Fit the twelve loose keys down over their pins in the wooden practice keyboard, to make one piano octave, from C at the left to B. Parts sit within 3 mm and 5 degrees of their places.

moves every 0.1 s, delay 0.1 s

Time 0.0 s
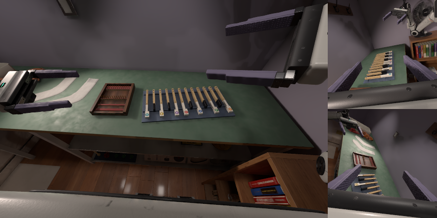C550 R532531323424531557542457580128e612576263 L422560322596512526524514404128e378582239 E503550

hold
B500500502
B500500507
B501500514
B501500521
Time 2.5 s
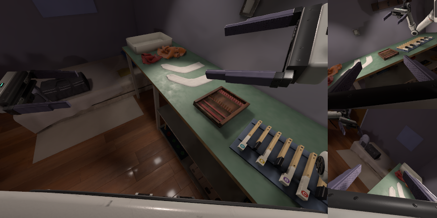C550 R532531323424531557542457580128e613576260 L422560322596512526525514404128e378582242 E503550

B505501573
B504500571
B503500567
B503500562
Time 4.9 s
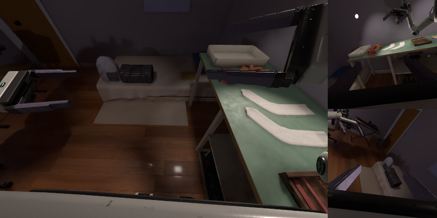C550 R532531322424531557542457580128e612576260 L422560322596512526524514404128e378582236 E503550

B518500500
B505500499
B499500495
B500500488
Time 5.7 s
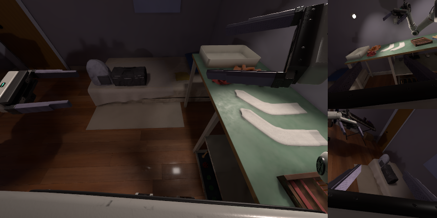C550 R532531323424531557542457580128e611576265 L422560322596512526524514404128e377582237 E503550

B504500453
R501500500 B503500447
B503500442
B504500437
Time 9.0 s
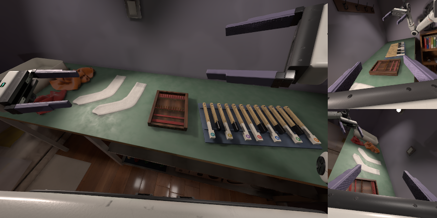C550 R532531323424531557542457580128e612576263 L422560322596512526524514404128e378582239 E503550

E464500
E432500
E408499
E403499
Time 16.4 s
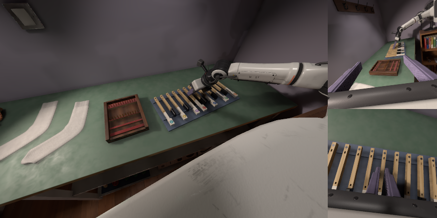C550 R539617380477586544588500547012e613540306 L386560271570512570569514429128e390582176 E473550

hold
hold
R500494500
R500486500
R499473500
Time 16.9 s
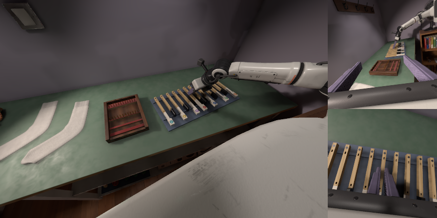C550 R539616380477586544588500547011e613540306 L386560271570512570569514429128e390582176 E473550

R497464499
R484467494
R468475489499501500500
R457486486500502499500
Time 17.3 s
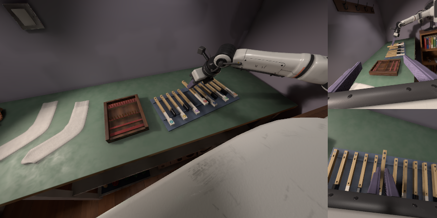C550 R533602378476586544588500547011e613538306 L386560271570512570569514429128e390582177 E473550

R452496485e472498527
R450500484500501500500
R450500484
R451501483500501501500
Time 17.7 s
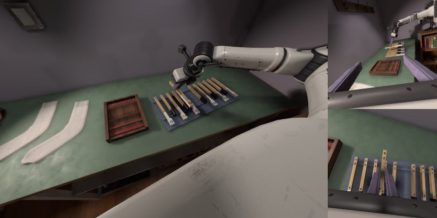C550 R512599370478587545590499545011e601537317 L387560271570512570569514429128e390582176 E473550

R451500484
R450500484500501500500e455499521
R450500483500501500500
R451500484500501500500
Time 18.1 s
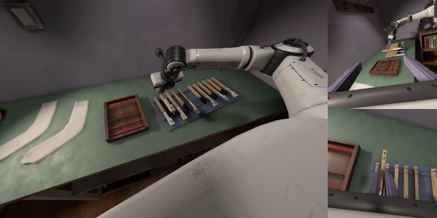C550 R490600363479587545590500543011e582538327 L387560271570512570569514429128e390582176 E473550

R451501483
R450500483500501501500
R451499484
R451500484501501500500e447499499
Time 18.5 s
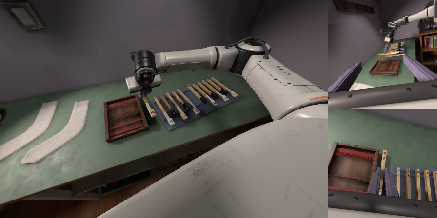C550 R468600355480587545591500541011e560539331 L387560271570512570569514429128e390582176 E473550

R451500484e446498495
R451500483500501501500e450498492
R451500483e450502488
R450499484500501501500e451502484
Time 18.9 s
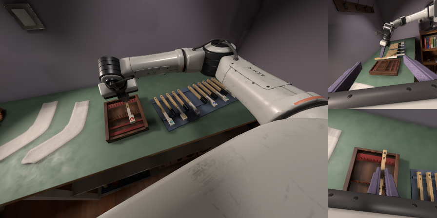C550 R446600348481587546592500539011e536538329 L387560271570512570569513429128e390582176 E473550

R452500484
R461508487
R471516490501500501500
R484518495
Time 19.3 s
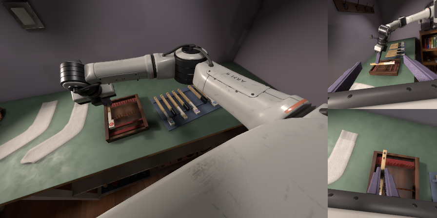C550 R427602341481587546592500538011e516539321 L387560271570512570569514429128e390582177 E473550

R495515499500500500500
R500509501
R501503501
hold
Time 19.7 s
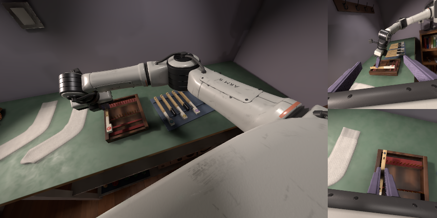C550 R424607340481587546592500538011e512543318 L386560271570512570569514429128e390582176 E473550

hold
R500501501
R500502502
R500504501
R500505500
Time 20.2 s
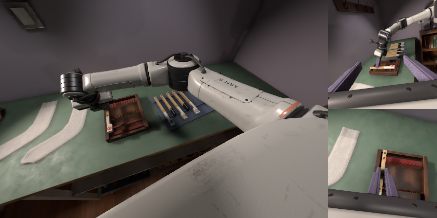C550 R425608340481587546592500538011e512543318 L386560271570512570569514429128e390582176 E473550

R500506500
R500507500
R500508500
R500509500
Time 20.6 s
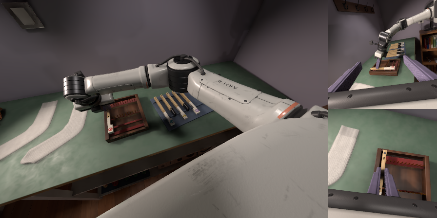C550 R425610341481587546592500538011e512544318 L386560271570512570569514429128e390582176 E473550

R500508500
R500506500
hold
hold
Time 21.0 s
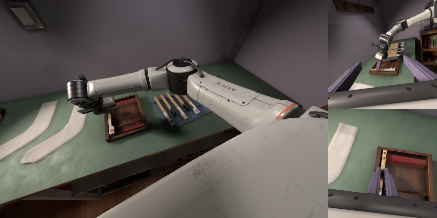C550 R425614341481587546592500538011e512546317 L386560271570512570569514429128e390582176 E473550

hold
R500500500500500500510
R500500500500500500505
hold
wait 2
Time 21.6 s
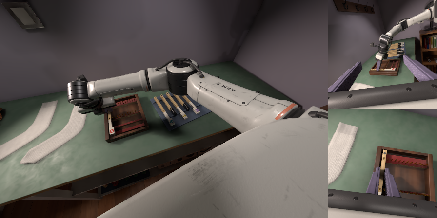C550 R424614341481587546592500538021e512546317 L386560271570512570569514429128e390582176 E473550

hold
R500496500
R500489500
R504480501
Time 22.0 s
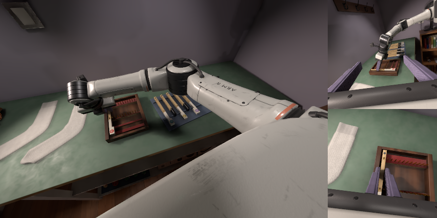C550 R424613341481587546592500538016e512546317 L386560271570512570569514429128e390582176 E473550

R510470503
R522472509501500500505
R538486515
R548498519500500500500
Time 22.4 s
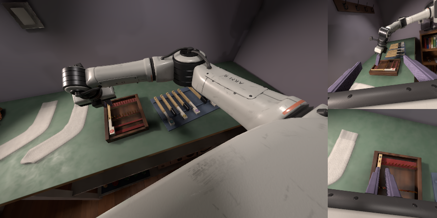C550 R430602343481586547592500538016e517540322 L386560271570512570569514429128e390582177 E473550

R551501520
R551501519500499500500
R551501519501499500500
R551501520e552495506
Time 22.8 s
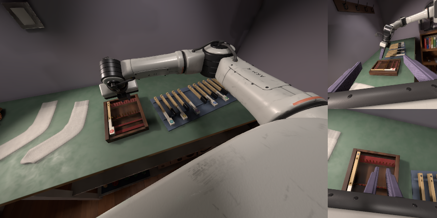C550 R451601351479586547592500539021e540540330 L386560271570512570569514429128e390582176 E473550

R550501519
R549500519500499500500
R550500519
R551500519
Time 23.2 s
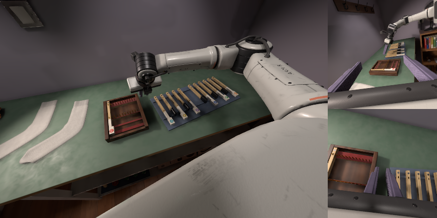C550 R474601360478585548592501540021e563538331 L386559271570512570569514429128e389581177 E473550

R550500519501500499500e547497487
R550501519501499500500e547496483
R550501520
R550501520
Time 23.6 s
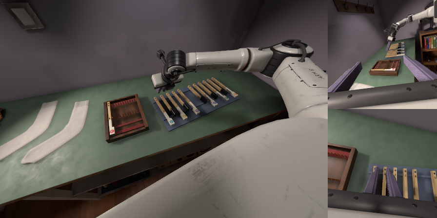C550 R496602369478584549591500541021e586539325 L386560271570512570569514429128e390582176 E473550

R550500519501500500500
R550499519501499500500
R550499519501499500500
R550500519
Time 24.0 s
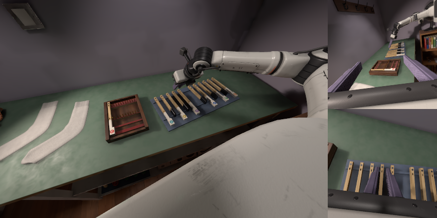C550 R518602378477584549591500542021e603539315 L386560271570512570569514429128e390582176 E473550

R550500519
R550500519501499500500
R550500520
R550500519
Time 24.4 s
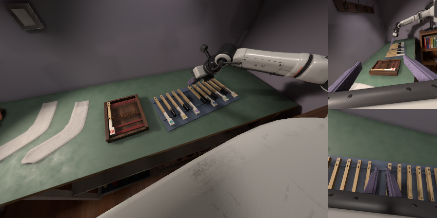C550 R541602387476583550590500543021e614538305 L386560271570512570569514429128e390582176 E473550

R550500519501500500500
R550500519501499500500
R550500519
R550500519501499500500
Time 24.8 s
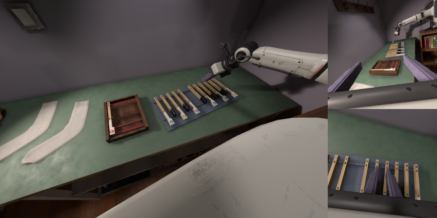C550 R563602396475583550590500544021e619537298 L386560271570512570569514429128e390582176 E473550

R550500519
R549501519
R546503518501499500500
R535507513
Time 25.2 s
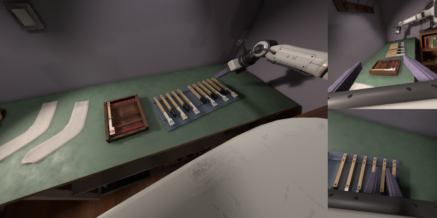C550 R585602404474582550589501545021e619537298 L386560271570512570569514429128e390582176 E473550

R518512507
R506512503
hold
hold
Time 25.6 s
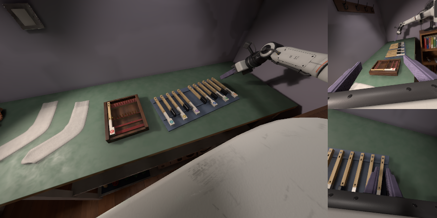C550 R595607408473582551589501546021e618539300 L386560271570512570569514429128e390582176 E473550

hold
R499506500
R498513500
R498518501500499500500
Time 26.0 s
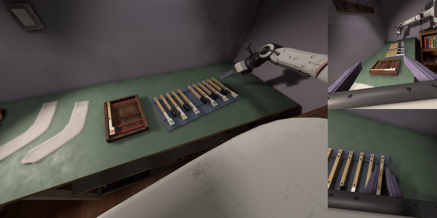C550 R595608408474582551589500546021e618539300 L386560271570512570569514429128e390582176 E473550

R499518501
R500516500
R500512500
R500508500
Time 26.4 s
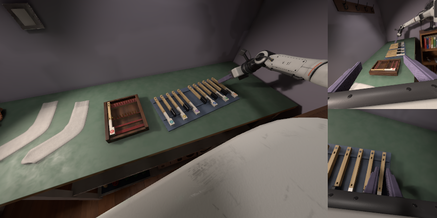C550 R595615409473582551589500546021e616540302 L386560271570512570569514429128e390582176 E473550

R500504500
hold
hold
R500500500500500500479
hold
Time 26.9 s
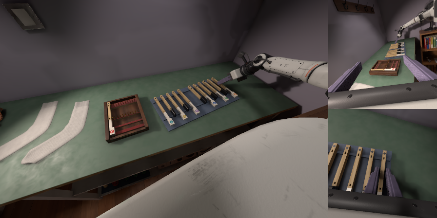C550 R594618409473582551589500546021e616541302 L386560271570512570569514429128e390582176 E473550

hold
hold
hold
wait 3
R500493500
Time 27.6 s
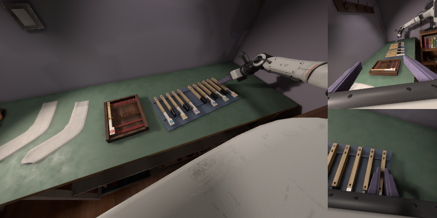C550 R594618409473582551589500546011e616541302 L386560271570512570569514429128e390582176 E473550

R500484500
R499471500
R495462498
R481466492
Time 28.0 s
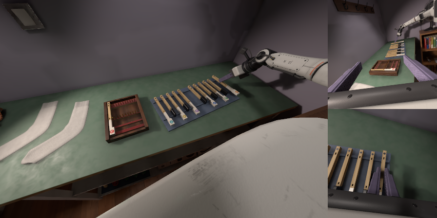C550 R594611409473582551589500546011e617539301 L386560271570512570569514429128e390582176 E473550

R464477487
R454489483500501500500
R450497481
R449500480
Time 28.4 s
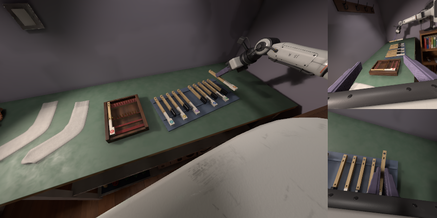C550 R581600403474582551589499546011e620537297 L386560271570512570569514429128e390582176 E473550

R449500480499501501500
R449500481
R449500481500501500500
R448501480
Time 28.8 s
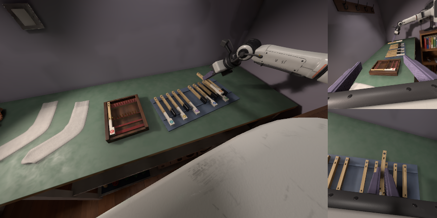C550 R558600394475582551590500544011e619538298 L386560271570512570569514429128e390582176 E473550

R449501480e488503517
R449500480499501501500e484501520
R449499480
R449500480
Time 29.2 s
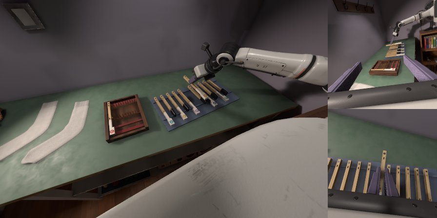C550 R535600385475582552590500543011e613539306 L386560271570512570569514429128e390582176 E473550

R449501481500501500500
R449500481
R449500480e465504525
R449500480e461502524
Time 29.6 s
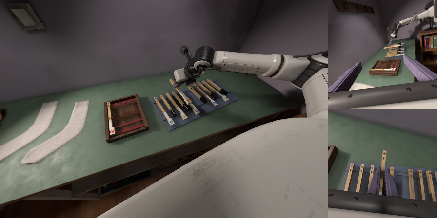C550 R512600376476582552591500542011e600542317 L386560271570512570569514429128e390582176 E473550

R449500481500501500500
R450500481
R450500480
R449500480500501501500
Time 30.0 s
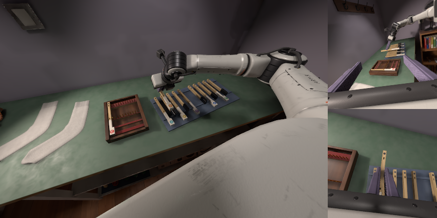C550 R490600367477582552591500541011e581544327 L386561271570512570569514429128e390582176 E473550

R449500480e448500510
R449500481e447498506
R449499481500500500500e445502501
R449499480500501500500e446502497
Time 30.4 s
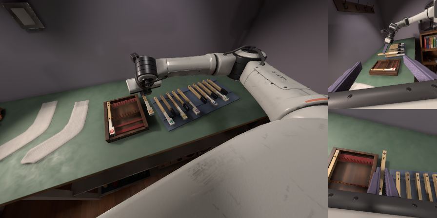C550 R467599358477582552592500540011e557544331 L387560271570512570569513429128e390582176 E473550

R449500480
R449500480
R451501481501501501500
R459508484
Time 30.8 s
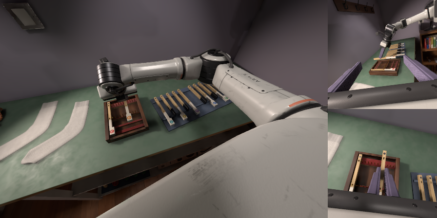C550 R444600348478582553592500539011e533545328 L387560271570512570569514429128e390582176 E473550

R470516488
R484518494
R496516499
R500510500
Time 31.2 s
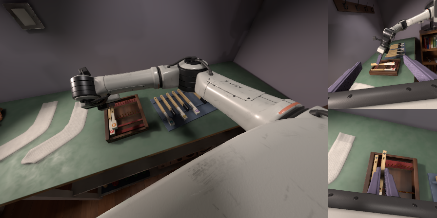C550 R431605343479582554593500538011e519548322 L387560271570512570569514429128e390582176 E473550

hold
hold
hold
R500501500499500499500
R501502500
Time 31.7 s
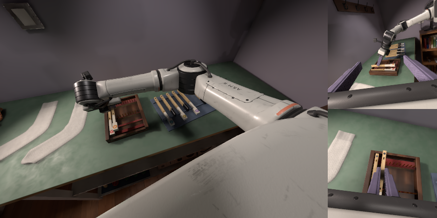C550 R431608343478582553592500538011e519549321 L386560271570512570569514429128e390582176 E473550

R500503500
R500504500
R500505500
R500505499
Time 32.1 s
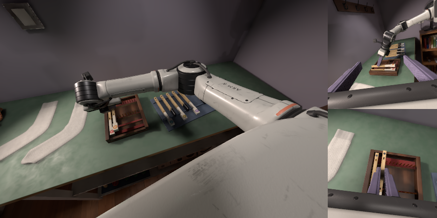C550 R431609343479582553593500538011e519550321 L386560271570512570569514429128e390582176 E473550

R500506499
R500508500
R500509500
R500508500
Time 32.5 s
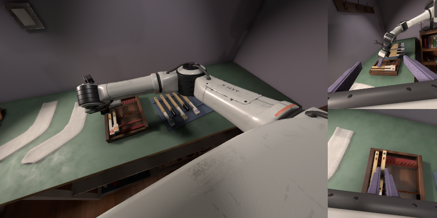C550 R431612343479582553593500538011e519551321 L386560271570512570569514429128e390582176 E473550

R500506501500501500500
R500504501
hold
hold
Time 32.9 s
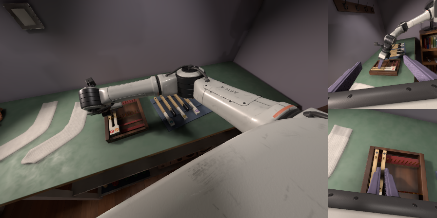C550 R431615343479582553593500537011e519553320 L386560271570512570569514429128e390582176 E473550

R500501500500500500510
R500501500500500500505
hold
hold
hold
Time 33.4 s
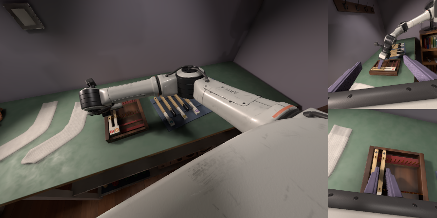C550 R431615343479582553593499537021e519553320 L386560271570512570569514429128e390582176 E473550

hold
R500499500
R501493500
R501485500
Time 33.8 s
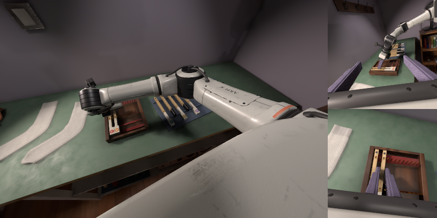C550 R431615343479582553593500537016e519553320 L386560271570512570569514429128e390582176 E473550

R504474501
R511467503500499500505
R528477507499499499500
R543491512498499499500
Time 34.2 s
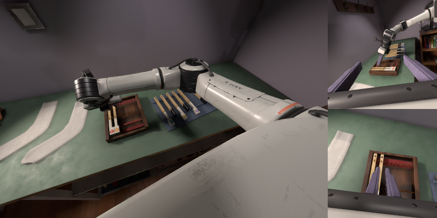C550 R433604343478582553593500538016e521548323 L386560271570512570569514429128e390582177 E473550

R550499514498498500500
R551501514498498499500
R551501513e551496508
R551501513499499499500e552495504
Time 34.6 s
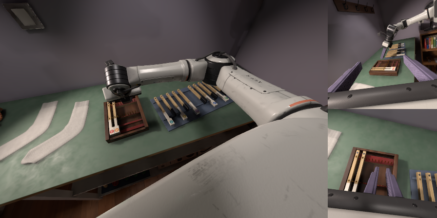C550 R453602349477583550591500540021e542547330 L386560271570512570569514429128e390582176 E473550

R551501514498498499500
R551502513498498499500
R551501513498498499500
R550500513
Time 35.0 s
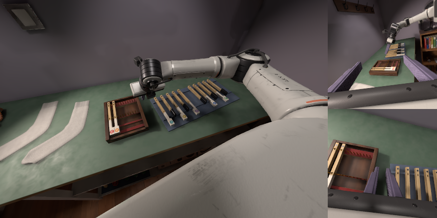C550 R476603355477585548590500543021e567546330 L386561271570512570569514429128e390582176 E473550

R550500513498499499500
R550501513498498498500
R547503513
R541506511499499499500e536494480
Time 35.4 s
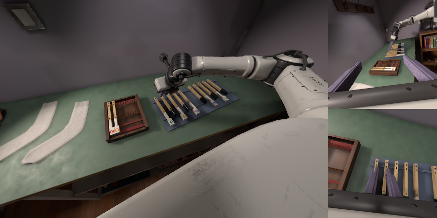C550 R499603362477586545589500545021e589544323 L386561271570512570569514429128e390582176 E473550

R526510507e521497487
R511513503e507501495
R503509501
R500502500500500500500
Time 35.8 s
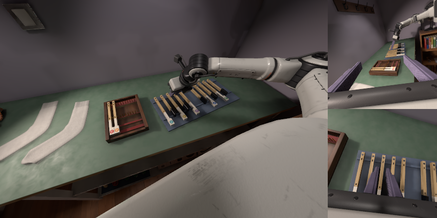C550 R511607365477587544589500546021e599543317 L386560271570512570569514429128e390582176 E473550

R500500500
hold
R500501500
R499506500
R499512500
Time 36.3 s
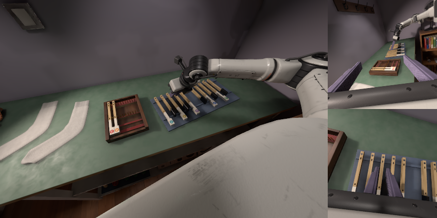C550 R511607365477587544589500546021e600543317 L386560271570512570569514429128e390582176 E473550

R500517500
R500519500
R499516500
R500512499
